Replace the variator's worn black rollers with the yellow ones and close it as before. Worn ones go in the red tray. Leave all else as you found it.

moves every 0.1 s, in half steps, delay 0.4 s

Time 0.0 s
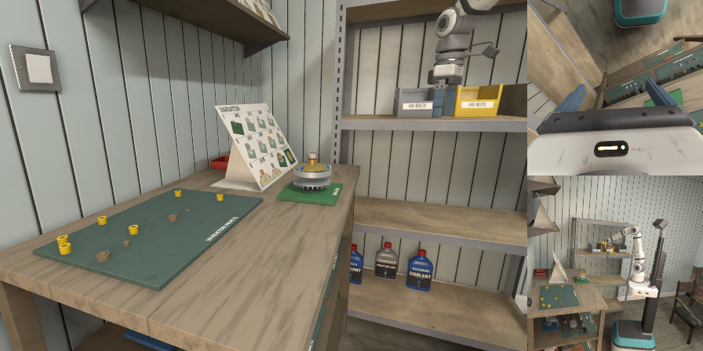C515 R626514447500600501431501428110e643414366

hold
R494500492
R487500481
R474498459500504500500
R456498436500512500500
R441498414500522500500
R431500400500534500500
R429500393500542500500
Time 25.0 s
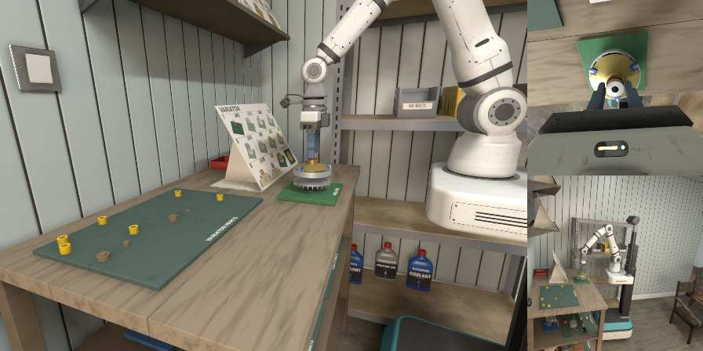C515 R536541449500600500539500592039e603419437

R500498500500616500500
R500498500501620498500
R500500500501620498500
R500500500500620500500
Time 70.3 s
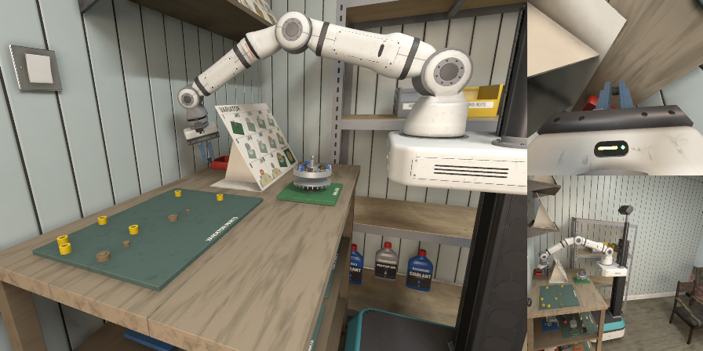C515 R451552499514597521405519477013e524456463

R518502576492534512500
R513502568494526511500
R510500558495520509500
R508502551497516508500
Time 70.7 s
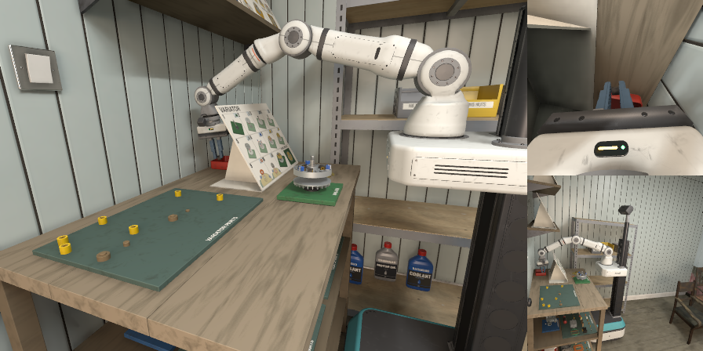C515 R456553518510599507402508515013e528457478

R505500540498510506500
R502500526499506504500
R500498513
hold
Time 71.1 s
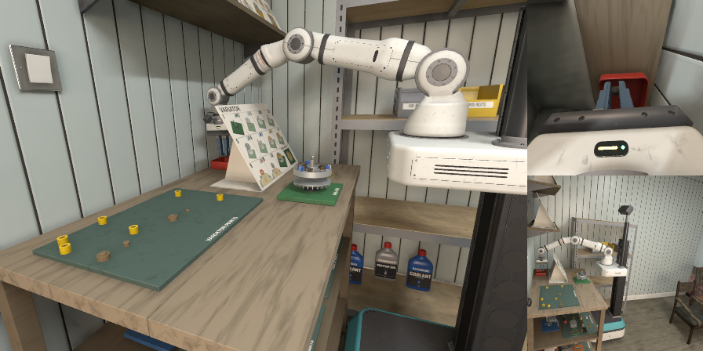C515 R459553530504600501405503532013e532460488

hold
hold
R500500500
R500504500
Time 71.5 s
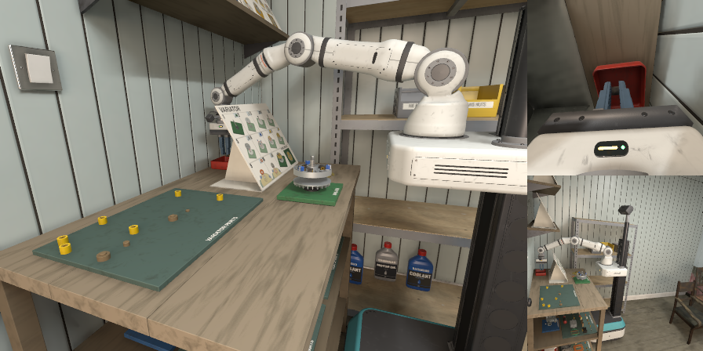C515 R460553537501600500407501538013e534462492

R503518499
R505534498499500502500
R507540498
R504536499
R503524499
R502516501500500500507
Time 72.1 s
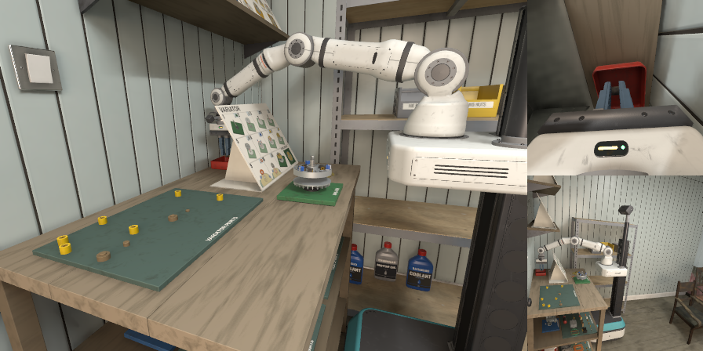C515 R460555537500600500407500537013e533463492

hold
R502502501
hold
hold
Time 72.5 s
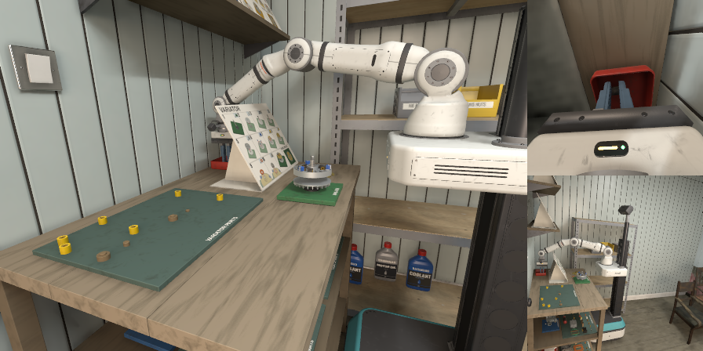C515 R461563536500600500407500537013e533466492

hold
hold
hold
hold
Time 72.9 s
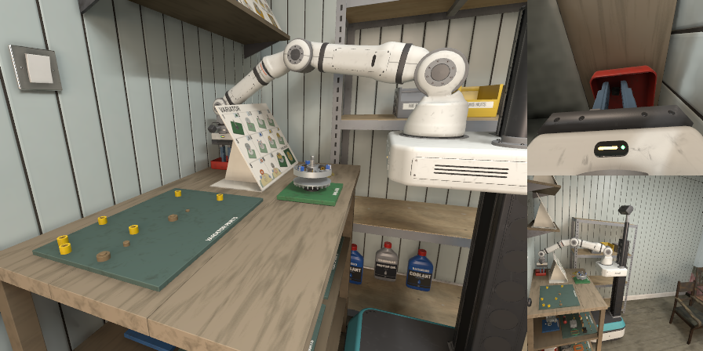C515 R461564537500600500407500537020e533467493

hold
hold
hold
hold
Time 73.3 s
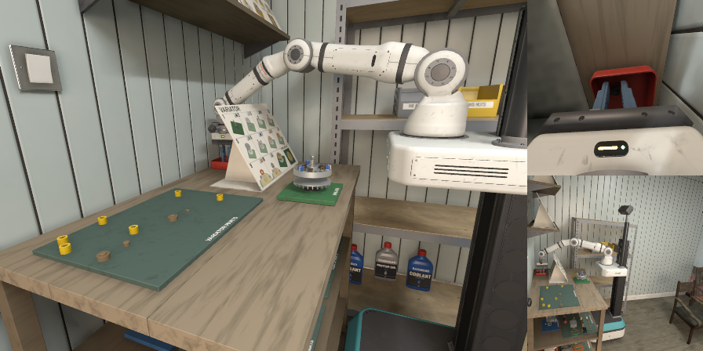C515 R461564537500600500407500537020e533467493

hold
hold
hold
hold
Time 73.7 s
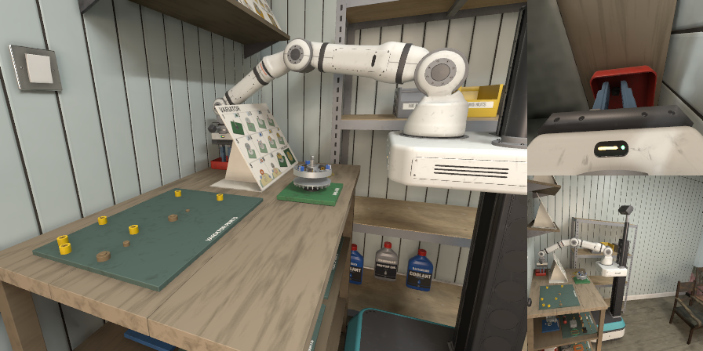C515 R461564537500600500407500537020e533467493

hold
hold
hold
hold
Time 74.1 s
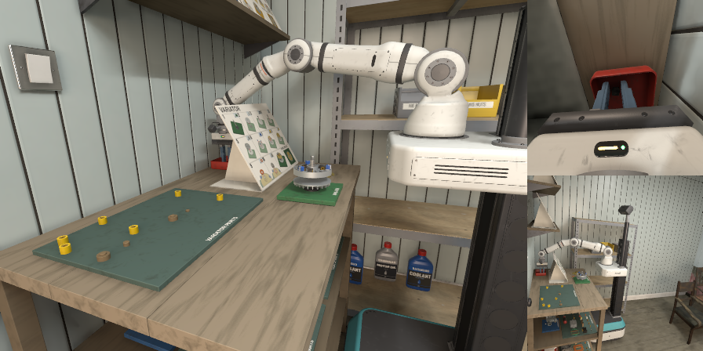C515 R461564537500600500407500537020e533467493

hold
hold
hold
hold
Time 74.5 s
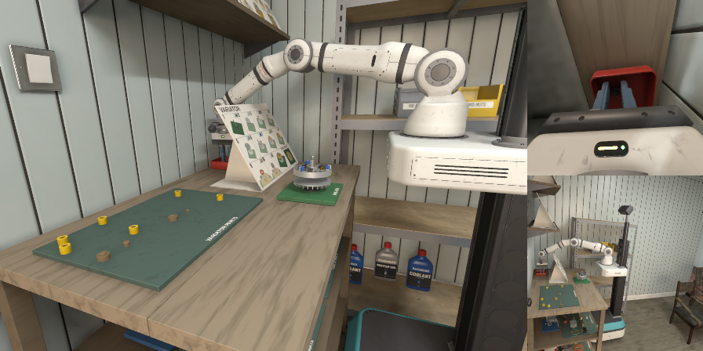C515 R461564537500600500407500537020e533467493

hold
hold
hold
hold
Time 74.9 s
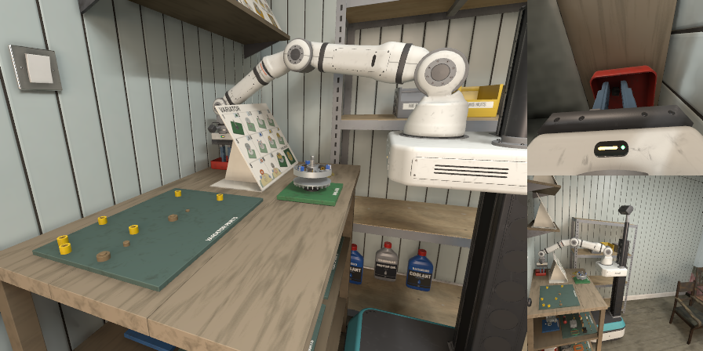C515 R461564537500600500407500537020e533467493

R500488500
R500474500
R501466498
R500466494
R500472477501494496500
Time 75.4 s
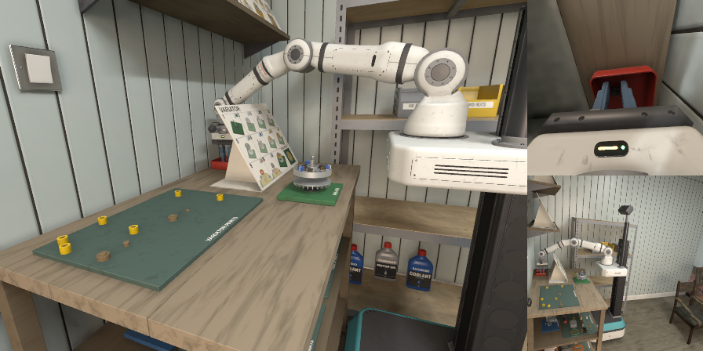C515 R461563537500600500407500537020e533467493

R498480455501486490500
R493482428503474484500
R488486405505462480500
R480486392507450479500
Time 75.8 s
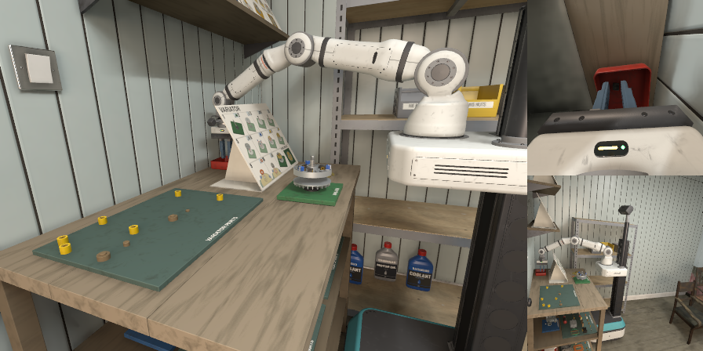C515 R461557536500600500407500537020e534462492

R475486388508440477500
R476492386508430477500
R479496387506424477500
R485496389505422474500
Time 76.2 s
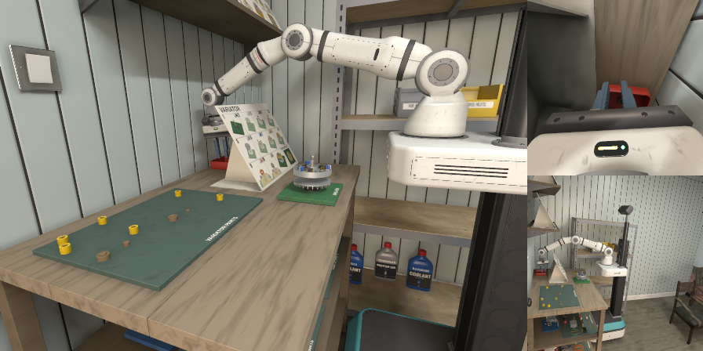C515 R459553518512599504402511515020e530458483

R492498394501422473500
R503500398497422472500
R515500400495422471497
R528496400494424468500
